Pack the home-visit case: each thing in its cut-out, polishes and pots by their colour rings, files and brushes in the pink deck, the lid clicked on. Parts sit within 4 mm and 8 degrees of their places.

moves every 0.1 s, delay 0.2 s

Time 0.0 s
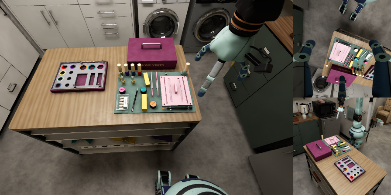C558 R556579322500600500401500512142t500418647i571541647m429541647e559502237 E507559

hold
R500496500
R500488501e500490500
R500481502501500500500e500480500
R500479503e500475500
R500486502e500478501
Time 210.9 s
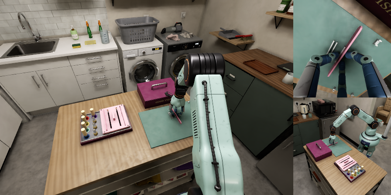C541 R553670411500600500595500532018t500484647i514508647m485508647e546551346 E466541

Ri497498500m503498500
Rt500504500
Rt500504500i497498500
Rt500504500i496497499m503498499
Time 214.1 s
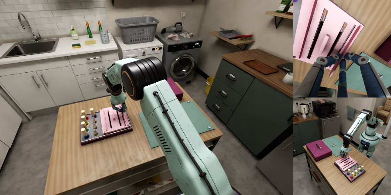C541 R465654400507600506594491534006t500491647i511507647m491507647e502550332 E466541

hold
hold
hold
hold
R501501500500502500500
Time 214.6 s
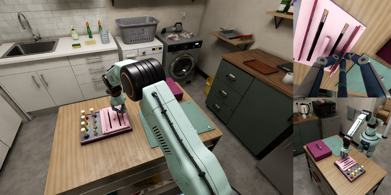C541 R464655400507600507594492534006t500491647i511507647m491507647e501551333 E466541

R501503499500504500500
R501505499
R500506500
R500506500
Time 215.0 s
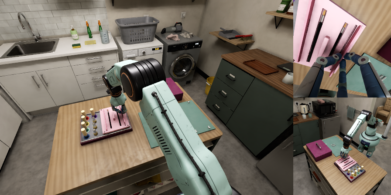C541 R465656400507600506595492530006t500491647i511507647m491507647e501552333 E466541

R500506500
R500505500
R500504500
R500505500
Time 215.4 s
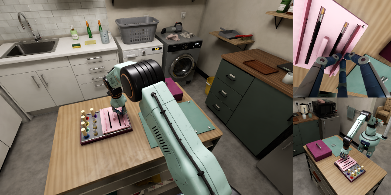C541 R465659400507600506595492530006t500491647i511507647m491507647e501553333 E466541

R500506500
R500505501498500499500
R500504501496500499500
hold
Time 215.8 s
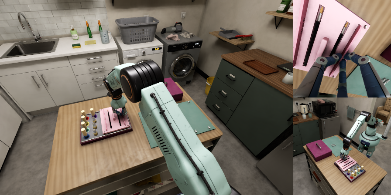C541 R465661400507600505595491531006t500491647i511507647m491507647e500555335 E466541

R500501500498500500500
Ri499499500m498498500
Ri499498499m497496499
R500501500t500506497m498497499
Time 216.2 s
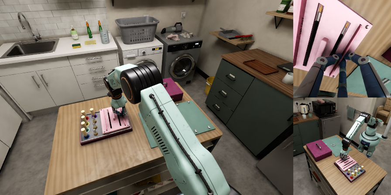C541 R465662400508600502595492531006t500491647i510507647m491508647e500557336 E466541

Rt500502499i500498500m500498500
Rt500498500i502500500m500500501
Rt500496500i504501500m498501500
Rt500494500i506502500m496502500
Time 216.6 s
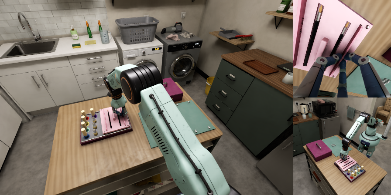C541 R465662400508600502595492531008t500491647i510508647m490509647e500557336 E466541

Rt500492500i507502500m494501499
Rt500492500i503501500m496500500
Rt500493500i500499500m499499500
hold
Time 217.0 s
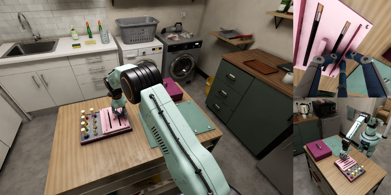C541 R465662400508600502595492531019t500484646i516510647m485510646e500557336 E466541

R501500501t500497501i498499500
R502500501
Rt500499501
Rt500501501
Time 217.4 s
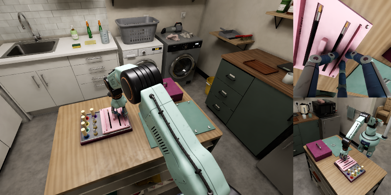C541 R465662401508600502595492531020t500480646i515509647m486509647e500557336 E466541

R500497500
R500493500t500502500
R500488501t500502500
R500486501t500502499
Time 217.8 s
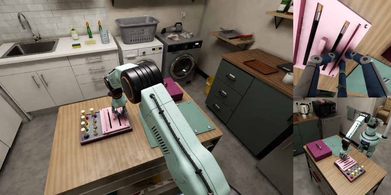C541 R465660400508600502595492531019t500481647i514509647m486509647e500556335 E466541

R500490500
hold
hold
hold
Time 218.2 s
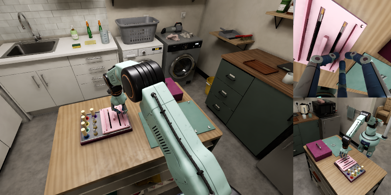C541 R465656401508600502595492531018t500483646i514509647m486509647e501554334 E466541

R502492502t500488500i511506500m489506500
R505483505501499499500t500486500i512507500m488506500
R514476512501493498500
R524473520501486496500
R531476526503480495500
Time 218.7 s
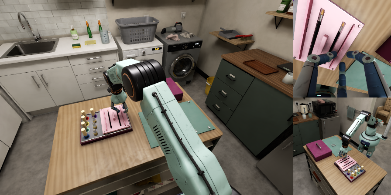C541 R467651402509600503594491533039t500472646i523514647m477513647e503552334 E466541

R534482529504476494500m499501500
R534486529504474494500
R532489527505474494500
R531491526506474494500
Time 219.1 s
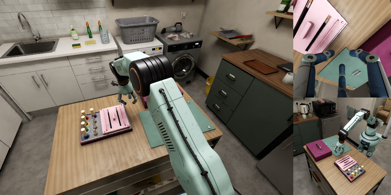C541 R481642414514598511578482560045t500469646i526515647m474515647e509549336 E466541

R530494524506474495500
R530494524506474496500
R530495524507474497500
R531496525507474497500
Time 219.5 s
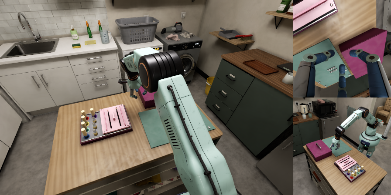C541 R494638426514596525547472584045t500469646i526515647m474515647e516545336 E466541

R532496526508474498500
R534497527508474499500
R536497528508474500500
R538498531507475500500
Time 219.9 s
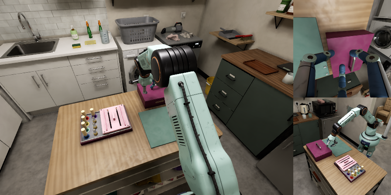C541 R508636438504592539510461592045t500469646i526515647m474515647e526543338 E466541

R539499532507477500500
R534499528505482501500
R528499522504488501500
R517500514502494500500
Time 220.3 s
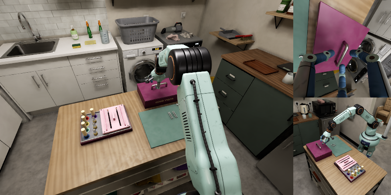C541 R521635450490588546482453586045t500469646i526515647m474515647e534546342 E466541

R508500508
R503500503
hold
hold
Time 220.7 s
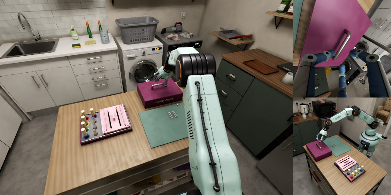C541 R530635457484587547472451582045t500469646i526515647m474515647e540552346 E466541

hold
hold
R497503506
R495507512
R493515518
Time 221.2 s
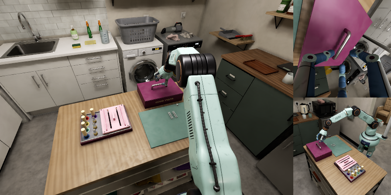C541 R530635458484587547472450582045t500469646i526515647m474515647e540553347 E466541

R492521520
R494526513
R498526504
R500520500
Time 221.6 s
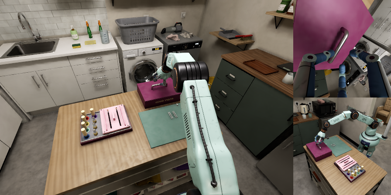C541 R527641464485587547472451583045t500469646i526515647m474515647e539563352 E466541

R500513500
R500506500
hold
R500500500
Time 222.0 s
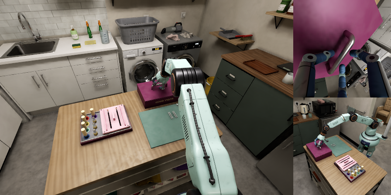C541 R526650465484587547472451582045t500469646i526515647m474515647e539568354 E466541

hold
Rt500504500i496497500m504497500
hold
Rt500504500i496497500m504497500
Rt500504500i495497500m505497500
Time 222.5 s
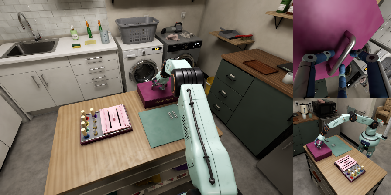C541 R526650465484587547472450582041t500471646i524514647m475514647e539568354 E466541

Rt500504500i495497500m505498500
Rt500504500i495497500m505498500
Rt500504501i495497500m505497500
Rt500504501i495497500m505497500
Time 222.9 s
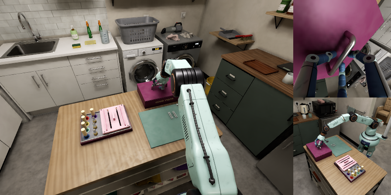C541 R526650465484587547472450582031t500476646i520511647m480511647e539568354 E466541

Rt500505500i495497500m505497500
Rt500506500i495497500m505497500
Rt500506500i495497500m505497500
Rt500506500i496498500m505497500
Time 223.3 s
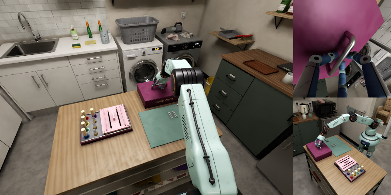C541 R526650465484587547472450582017t500482647i513508647m486508647e539568354 E466541

hold
Rt500506496i492496495m507496495
R500498500t500513492i484491489m515491489
R500492500t500515491i483490487m516490487
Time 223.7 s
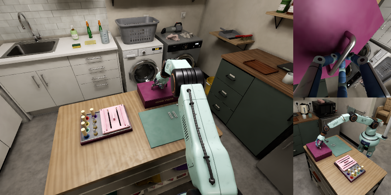C541 R527650465484587547472450582008t500486648i510506647m491506647e539568354 E466541

R499483499t500516491i483490487m517490487
R495472496t500520488i478487482m522487482
R489464491t500521487i477487481m523487481
R479463483i477487481m523487481
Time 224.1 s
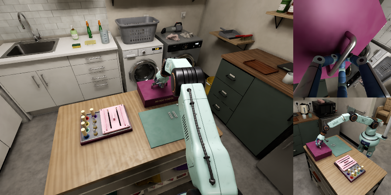C541 R526648465484587547473450582000t500489645i505503644m494503644e539567353 E466541

R470466475
R464472471
R462477470
R460481468
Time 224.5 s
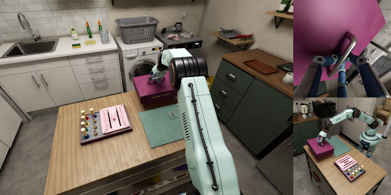C541 R516631457484587548473450582000t500490644i505502643m495502643e533549343 E466541

R460484467
R459487467499499501500
R459489467
R459491467
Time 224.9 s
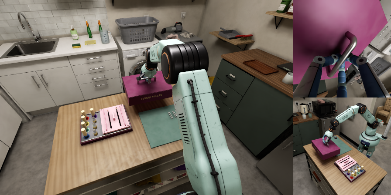C541 R498624442484587548472450582000t500490644i505502643m495502643e526537333 E466541

R458492467
R458494466500499500500
R459495466
R459496467
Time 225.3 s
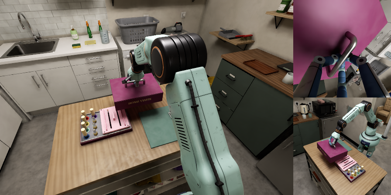C541 R482621429484587547472450582000t500490644i505502643m495502643e520532325 E466541

R458498466499499500500
R457500466
R458501466
R458503466
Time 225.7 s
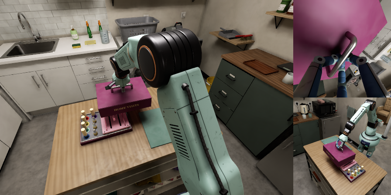C541 R462620412483587547471450582000t500490644i505502643m495502643e512528316 E466541

R459506467
R462512470
R468518474
R482524484
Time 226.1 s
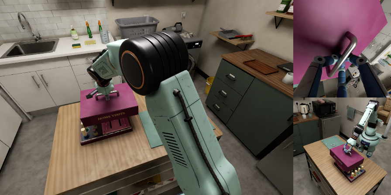C541 R443622398483586547471450582000t500490644i505502643m495502643e504529311 E466541

R495525495
R500518499
R501509500
hold
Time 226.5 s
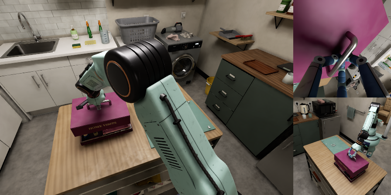C541 R437633392483587547471450582000t500490644i505502643m495502643e500533312 E466541

hold
hold
hold
hold
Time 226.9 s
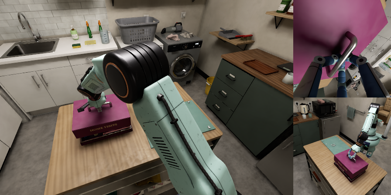C541 R437634392483587547471450582000t500491644i505502643m495502643e499533312 E466541

R501500500498499498500
R501501501496499497500
R501504501497499498500
R500506500
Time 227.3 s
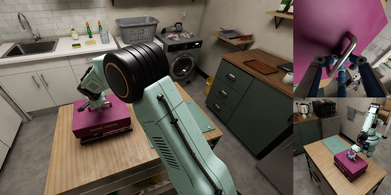C541 R437635392484587546470451582000t500491644i505502643m495502643e499533313 E466541

R500508499
R500507499
R501507500
R501508500
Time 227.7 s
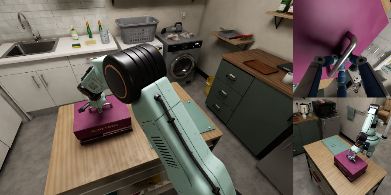C541 R437638393485589544469454583000t500491644i505502643m495502643e498536314 E466541

R500508500
R500508499
R500506499
R500504500
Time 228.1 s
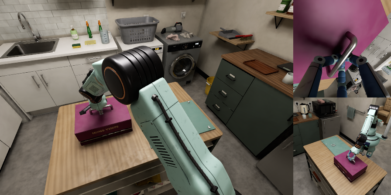C541 R437642393485589544469454583000t500491644i505502643m495502643e497537315 E466541

R500503500
R500503500
R500503499
R500502499
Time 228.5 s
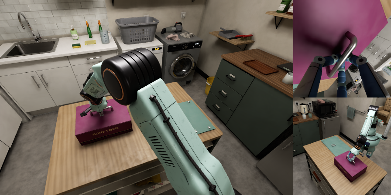C541 R437645393485589544469454583000t500491644i505502643m495502643e496538316 E466541

Rm523488481
hold
hold
R500502500t500517490i479489484m521489484
R500503501t500509495i490495493m511495493
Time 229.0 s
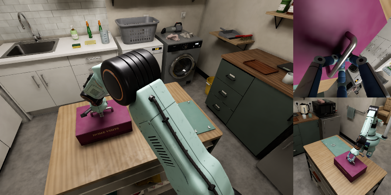C541 R437646393485589544469454583000t500491644i505502643m495502643e496539316 E466541

R500503501t500499501i503502501m498503501
R500503502t500495502i507505503m494505503
R500505502m494505503
R500507501
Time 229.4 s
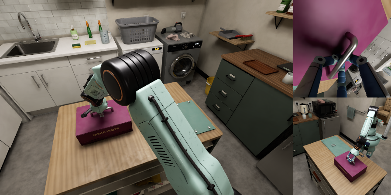C541 R437647393485589544469454583000t500491645i506502644m494502644e495539317 E466541

R500508500
R500511500t500497502
R499513501t500495503
R499514502t500491505
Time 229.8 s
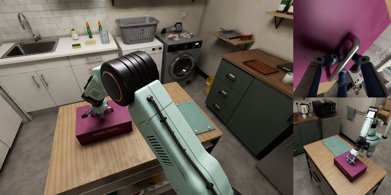C541 R437648394485589544469454583008t500490644i511506646m488507647e494541318 E466541

R499513502500500499500t500488506
Rt500486507i501500501
Rt500484508
Rt500482508i502500501
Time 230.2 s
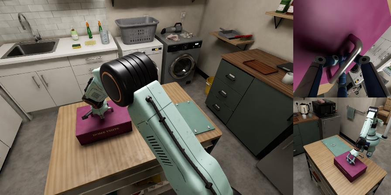C541 R436650394485588544469453583006t500494642i511507646m488507646e493541319 E466541

R499507502t500481509
R499501502t500479510
R499496502t500477510i502500501
R500494501t500478508i500500501
R501495498t500480506i499500500
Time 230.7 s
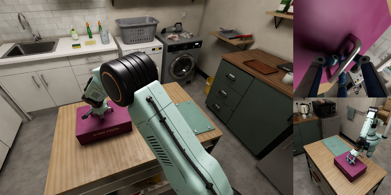C541 R436648393485588544468453583010t500490645i513507647m488507647e495540318 E466541

R501498497
R501500497t500489503
Rt500492502
Rt500495501
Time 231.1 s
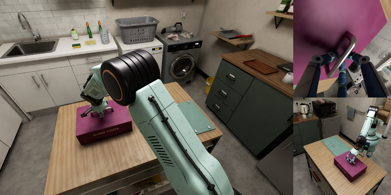C541 R437646393485588544468453583018t500478650i512507647m488507647e495539317 E466541

Rt500497500
Rt500508499i496498500m504497500
Rt500514495i492495496m508495496
R500500500t500523490i482490489m517490489
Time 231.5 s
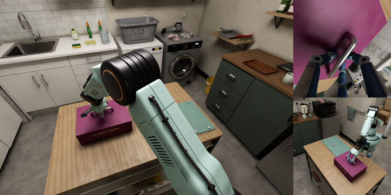C541 R437646393485589544468454583016t500479650i511507647m488507647e495539317 E466541

R500498500t500527484i475485480m525486480
R500497500t500517490i481489486m519490486
R500495500t500515491i482490487m517491488
hold
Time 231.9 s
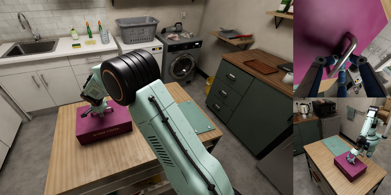C541 R437646393486589544468454583000t500491645i505502644m494502643e496539316 E466541

R500495500i483491488
Rm516492489
Rt500515491
Ri484492489
hold
Rt500515492m515493490
Ri484493489
hold
Rt500515492i485493490m514494491
R501498499t500506495i494499495m506499495
R501500499t500488499i512509501m489509501
Rt500476501i523515503m477515503
Rt500477502i524515504m476515504
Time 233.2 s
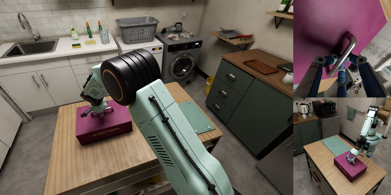C541 R437646393485588544468453583000t500489646i506502643m494502643e496539316 E466541

Rt500485501
R500502499t500495500
Rt500496500i503502500
hold
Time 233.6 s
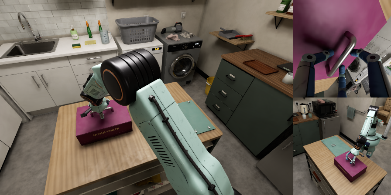C541 R437645393485589544468454583051t500467646i529517647m471517647e496539316 E466541

Rt500495501
Rt500494501
R500498499
R501495498t500493502
R502491495
R502486493t500500501
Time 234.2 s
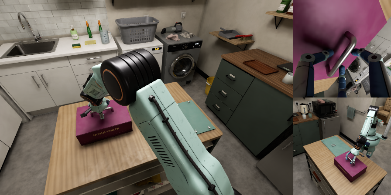C541 R437645393485589544468454583055t500465646i531518647m469518647e496539316 E466541

R502479494t500503500
R501474496t500504499
R502471496
R504472494
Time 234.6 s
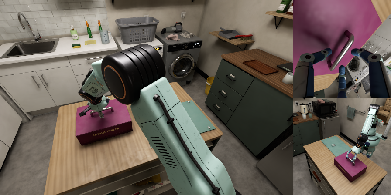C541 R438639390485589544468454583057t500462648i531518647m469518647e498534313 E466541

R509474490
R513476487
R517480483
R519484480
